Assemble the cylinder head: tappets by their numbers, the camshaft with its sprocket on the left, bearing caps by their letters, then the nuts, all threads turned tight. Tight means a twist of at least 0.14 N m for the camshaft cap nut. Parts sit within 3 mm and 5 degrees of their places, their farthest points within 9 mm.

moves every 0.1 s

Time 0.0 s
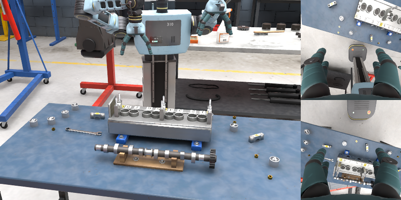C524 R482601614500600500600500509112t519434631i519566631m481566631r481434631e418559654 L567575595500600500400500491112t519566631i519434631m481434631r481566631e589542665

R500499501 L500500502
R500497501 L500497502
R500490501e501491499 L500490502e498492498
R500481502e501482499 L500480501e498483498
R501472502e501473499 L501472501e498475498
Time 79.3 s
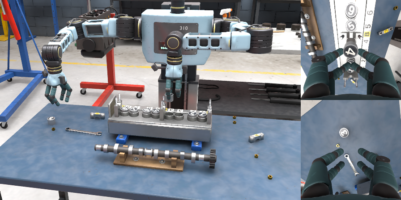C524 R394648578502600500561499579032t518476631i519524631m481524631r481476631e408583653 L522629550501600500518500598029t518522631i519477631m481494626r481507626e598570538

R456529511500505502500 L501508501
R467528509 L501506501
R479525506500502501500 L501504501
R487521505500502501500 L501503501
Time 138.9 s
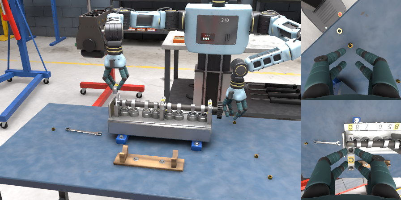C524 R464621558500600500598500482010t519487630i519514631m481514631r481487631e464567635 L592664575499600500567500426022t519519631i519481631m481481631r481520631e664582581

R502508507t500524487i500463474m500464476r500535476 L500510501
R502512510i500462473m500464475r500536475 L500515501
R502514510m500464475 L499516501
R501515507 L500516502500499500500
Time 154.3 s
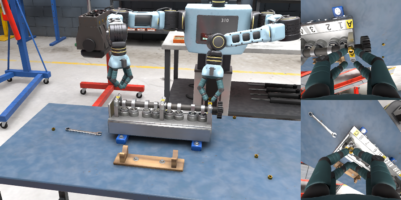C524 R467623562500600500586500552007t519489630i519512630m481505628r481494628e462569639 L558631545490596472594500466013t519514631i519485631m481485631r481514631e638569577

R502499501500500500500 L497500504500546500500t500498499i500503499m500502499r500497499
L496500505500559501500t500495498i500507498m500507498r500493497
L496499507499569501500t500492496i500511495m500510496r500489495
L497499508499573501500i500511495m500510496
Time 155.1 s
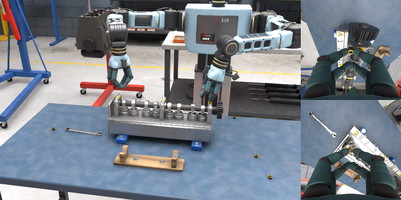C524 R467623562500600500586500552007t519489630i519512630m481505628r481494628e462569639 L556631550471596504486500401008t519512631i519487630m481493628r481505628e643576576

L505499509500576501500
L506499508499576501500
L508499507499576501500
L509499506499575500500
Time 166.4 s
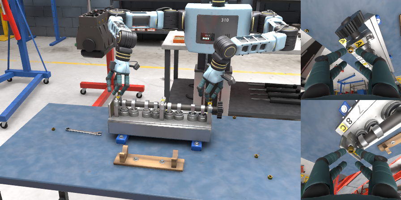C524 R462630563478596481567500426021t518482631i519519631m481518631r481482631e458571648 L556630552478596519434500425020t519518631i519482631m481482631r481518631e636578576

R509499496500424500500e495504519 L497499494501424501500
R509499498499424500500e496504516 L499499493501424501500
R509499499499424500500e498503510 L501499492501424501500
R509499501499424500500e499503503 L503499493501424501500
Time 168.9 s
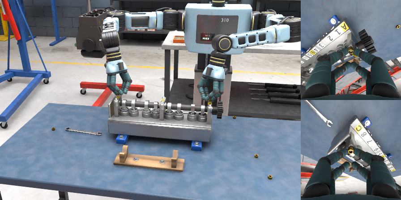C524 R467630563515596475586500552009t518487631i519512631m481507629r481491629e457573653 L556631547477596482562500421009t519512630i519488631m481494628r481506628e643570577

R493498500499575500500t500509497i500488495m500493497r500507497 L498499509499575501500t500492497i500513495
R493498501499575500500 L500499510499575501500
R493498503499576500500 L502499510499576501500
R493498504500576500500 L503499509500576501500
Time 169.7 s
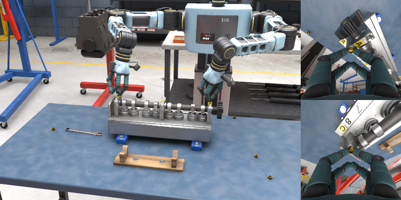C524 R461630564474596487547500411008t518488631i519513631m481506628r481493628e458571647 L557631552483595525418500443008t519512630i519487631m481494629r481506629e634577577

R500498510500575501500e513496467 L510499504499575501500
R502498510500575501500e513498471 L510499502499575500500
R504498509500576501500e514499471 L510499500499575500500
R505498509500576501500 L509499499500576500500
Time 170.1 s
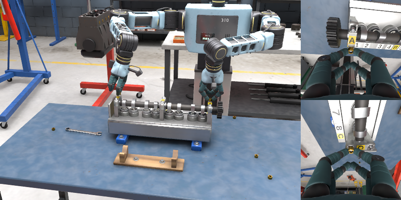C524 R461630568472596510467501405008t518489631i519513631m481506628r481493628e462570637 L560631553506595529402500521008t519512630i519487631m481494629r481506629e622577579

R507498508500575501500 L509499497500576500500
R508499507500575501500 L508499496500576500500
R509499505500575500500e508505487 L506499494500575500500
R510498504500575500500e505504492 L505499493499575500500
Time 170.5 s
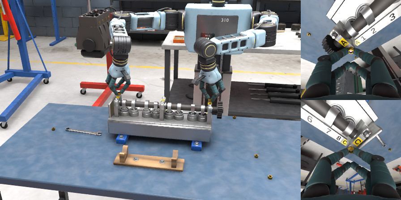C524 R463630570488595527409501459008t518488631i519513631m481506628r481493628e465571632 L563631551525595516448500586008t519512630i519488631m481494629r481506629e616575580

R510498502500575500500e503502494 L503499493499575500500
R510499500500575501500 L500499492500576500500
R509500498500575501500t500506498i500486494 L496499492500576501500
R507499497500573500500 L492499494500574501500
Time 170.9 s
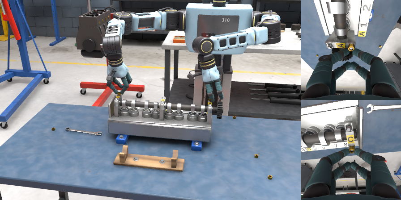C524 R467630570511595528408499539008t518490630i519515631m481506628r481493628e465572631 L566631547530595492526500597003t519510630i519491630m481494629r481506629e620572579

R505499497499564499500 L489499498501565501500
R504499498499551499500 L488499501501553501500t500496499
R502499500499532499500t500504498m500496498r500505498 L491499504501534501500t500498500i500505498m500504499r500496499
R501499501500517500500 Li500504498m500503499r500497499
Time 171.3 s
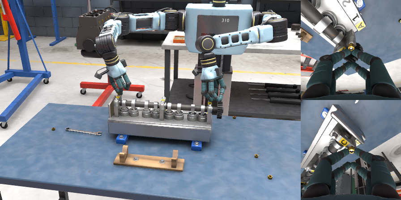C524 R469630568525595516447500585009t518490631i519514631m481506628r481493628e462574637 L563631544520595476577499564000t518509630i519492630m481494629r481506629e626569578

Ri499487495r500504499 Lt501498500i500503499m500501500r500499500
Ri499486494r500505498 Lt501499500i500502499m500500501r500500501
Ri499485494m500495498 Lt501500500i500501499m500499500r500501500
Li500501499m500499500r500501500
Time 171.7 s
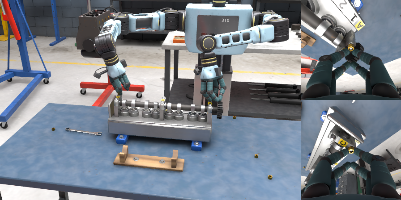C524 R469630568526595515452500588009t518489631i519513631m481506628r481493628e462574637 L563631544518595476581500559004t517510631i519490631m481493630r481507630e627569578

Lt501500499m500498500r500502500
Rt500507497i499487494 Lt501499499i500503499
Li500503499
R501498502 Lt501495498i500508497m500503499r500497499
Lt501491497i500512495m500508497r500492497
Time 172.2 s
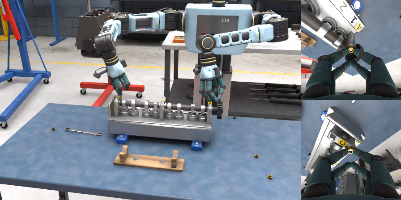C524 R469630568526595515452500588008t518488631i519512631m481506628r481493628e462574637 L562631545518595476581500558009t518513631i519488631m481491630r481509630e626569578

Lt500490496i500514494m500510496r500490496
hold
Lt500492497i500512495m500506497r500494497
Lt501493498i500511496m500505498r500495498
Lt501494498i500510497m500504499r500496499
R501499503499493500500t500504499i500493498m500497499r500503499 L500500504500493501500t500497499i500505498m500502499r500498499
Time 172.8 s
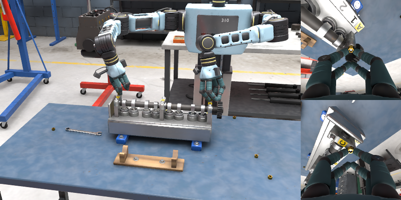C524 R469630568526595515452500588008t518488631i519512631m481506628r481493628e462574637 L562631545518595476581500558008t518512631i519488631m481494629r481506629e626569578

R500498504499481500500t500501500i500501500m500501500r500501500 L501500505500481501500t500500499i500500499m500501500r500499500
R498498505500464500500t500498500i500502500m500502500r500498500e509495485 L502499506500464501500t500502500i500498500m500498500r500502500
R496498506500447500500t500496500i500504500m500504500r500496500 L503499508500446500500t500504500i500496500m500496500r500504500
R494497506500435501500t500496500i500504500m500504500r500495500 L504498509500433500500t500505500i500494500m500492500r500508500
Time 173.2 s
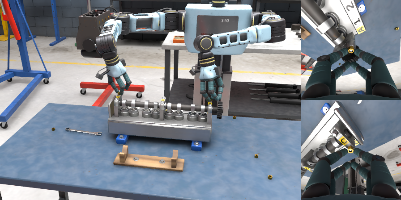C524 R468630569521595521427501569013t518485631i519514631m481508629r481491628e464573634 L563631547524595482560500580013t518515631i519486631m481492630r481508630e623571579

R493497504500428501500 L504499509500427500500t501505500i500495500m500492501r500509501
R494498503500425500500t500498499r500498500 L503499510500425500500t501502500i500497500m500493501
R493498501501424500500t500499500m500504501r500497501e504495494 L501499510500425500500m500495501r500505501
R494499500501424500500i500501500m500506502r500496502e500495501 L499499510500424500500
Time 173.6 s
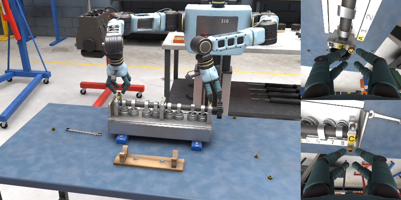C524 R465630571499596529400500497019t518482631i519517631m481511629r481488629e465572631 L563631550530595505485500599021t519519631i519482631m481484630r481516630e617574580

R493499498500424501500m500506502r500495502e497494504 L497499509500424500500
R494499497500424500500r500496502e494496510 L496500508500424500500
R495499495500424500500m500503501r500497501e492496515 L495500507500424500500
R497498494500424500500 L494500505500424500500
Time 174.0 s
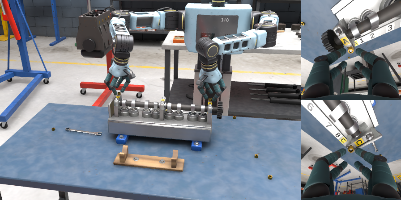C524 R462630569478596519435500424020t518482631i519518631m481517631r481483631e464570635 L561631552517595525417500556021t519519631i519482631m481482631r481518631e618576580

R498499493500424500500r500498500 L494499504500424500500
R500499493500424501500m500501500 L494499501500424500500
R501499492500424501500 L493498500501424500500m500499500
R504499493500424501500 L493499498501424501500
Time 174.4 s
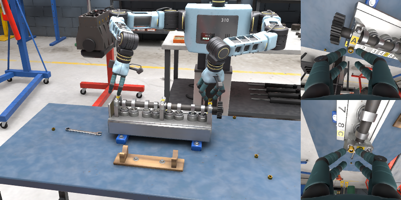C524 R461630566471596496512500401020t518482631i519518631m481518631r481482631e460571643 L559631553494596528403500477021t519519631i519482631m481482631r481518631e628577577

R505499493500424500500e491502528 L494499497501424501500
R506498494500424500500 L496499495501423501500
R507498495500424500500 L497499494501423501500
R509499497500424500500e497504513 L498499493501424501500e524488500
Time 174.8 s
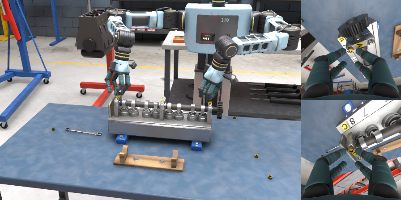C524 R463630563483596477581500441020t518482631i519518631m481518631r481481631e457572651 L556631551474596514451500413021t519518631i519482631m481481631r481518631e640577576

R509499499499424500500e497503513 L499499493501424501500
R509499500499424500500 L501499493501424500500
R509499502499424500500 L504499493501424500500
R509499503499424500500 L505500494500424501500
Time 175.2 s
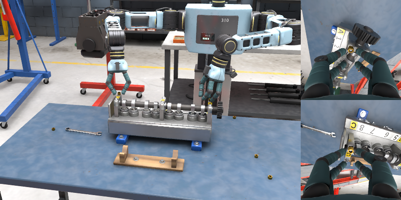C524 R466630563506596472598500519020t518482631i519518631m481518631r481481631e456573655 L556631548473596491531500405021t519518631i519482631m481481631r481518631e644572577

R509500505499424500500 L507501494500424501500
R508500505499429500500 L507501495500430501500
R507500506499440500500e505500481 L507500496500440501500
R505500505499457500500e505497482 L505499498500457500500
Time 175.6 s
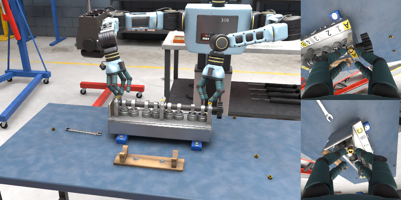C524 R468630564524596484557500582020t518482631i519518631m481518631r481481631e457574650 L558631545486596474588500453021t519518631i519482631m481481631r481518631e640568577

R503499504499475500500e503497488 L504499500500475500500
R502499502
hold
hold
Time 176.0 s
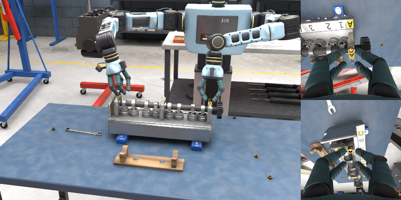C524 R469630565528595489538500593020t518482631i519518631m481518631r481481631e458573648 L558631545492596472596500474021t519518631i519482631m481481631r481518631e637567577

hold
L501500501
hold
Rt500505500i500495500m500495500r500504500 L501500501499499500500t500495500i500505500m500504500r500496500
R501499501500502500500 L502500501500494500500
R501499501500503500500t500505500i500495500r500504500 L503499501500489500500t500495500i500505500
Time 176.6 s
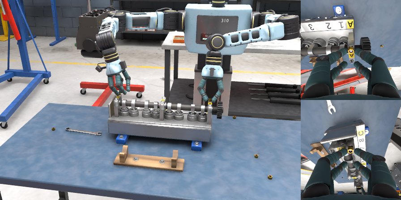C524 R469630565528595488538500593014t518485631i519515631m481515631r481484631e458573648 L558631545493595471597500475015t519515631i519484631m481484631r481516631e637567577

R501499501500504500500t500503500i500496500m500496500r500504500 L503499501500485500500t500496500i500504500m500504500r500496500
R501499501500504500500t500502499i500497499m500498499r500502499 L499499503500485500500t500498500i500502500m500501500r500499500e491526498
R501499501500509500500t500505498i500493497m500494498r500506498e499498499 L501499502t500496498i500506497m500505498r500495498e496560499
R500500499500519500500t500508496i500488494m500490495r500510495 L501500501500504500500t500492496i500511495m500509496r500491496e502562500
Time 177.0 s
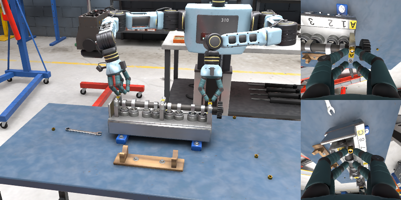C524 R469630565527595487543500590010t518486631i519512631m481512630r481487630e458572648 L558631546497596471599500489012t519515632i519488631m481487630r481513630e635573576

R499500498500534500500t500509496m500490496r500510496 L502501500500523500500t500489496i500511495m500511496r500490496e509544501
R497499497500550500500t500509497i500488496m500492497r500508497 L499501501499544500500t500490496i500510496r500491497
R495499497500563500500 L496500503499559501500i500511496r500495498
R494499497500570500500 L495500505499568501500t500492497i500511496
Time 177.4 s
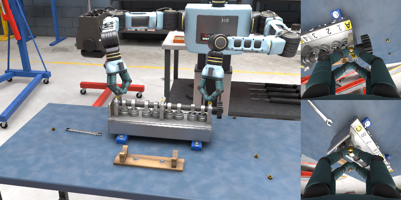C524 R467630563516596475584500555008t518487631i519512631m481506628r481493628e457573653 L557631546485596475585500447008t519513631i519489630m481493628r481506628e640584577

R493499498500574500500i500488495 L496500506500571501500
R493499500500575500500 L496500507499573501500
R492499502499576500500e502495493 L498500508499573501500
R492499504499576500500 L499500508499573501500
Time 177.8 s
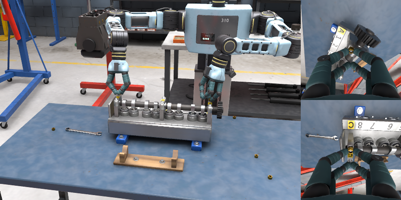C524 R464630562494596472597500477008t518488631i519512631m481506628r481493628e456573654 L556631548471596494523500403008t519513631i519488630m481493628r481506628e644585577

R493499505499576501500 L501500508499573501500
R494499507500575501500 L502500508500574500500
R495499508500575501500 L503500508500574501500
R496499509500575500500e510493470 L505500508500574501500
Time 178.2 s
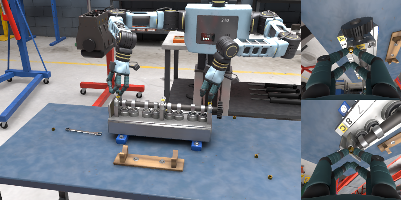C524 R461630564475596485550500414008t518489631i519513631m481506628r481493628e458571648 L556631551476596516446501416008t519512631i519488630m481493628r481506628e639585577

R498499509500576500500 L506500507500573501500
R500499510501576501500 L507500506500573501500
R502499510501576501500 L508500505499574500500
R504499509501575501500 L509500503499574500500
